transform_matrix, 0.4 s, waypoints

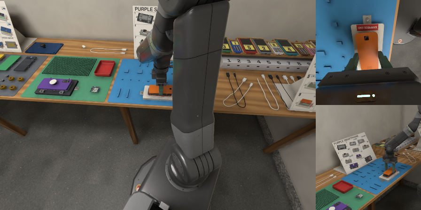R 339 273 51, 1 0 -100, -88 -48 -1, 56. Base. Camera -107 38 597, 51 29 -81, 50 -87 0
matrix: 0.478 -0.878 0.007 0.339 -0.878 -0.478 -0.002 0.273 0.005 -0.005 -1.000 0.051; gripper: 0.056
base: 0.000 0.000 0.000

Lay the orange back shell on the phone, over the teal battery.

matrix: 0.437 -0.900 0.001 0.336 -0.900 -0.437 0.001 0.278 -0.001 -0.001 -1.000 0.047; gripper: 0.053
base: 0.000 0.000 -0.001
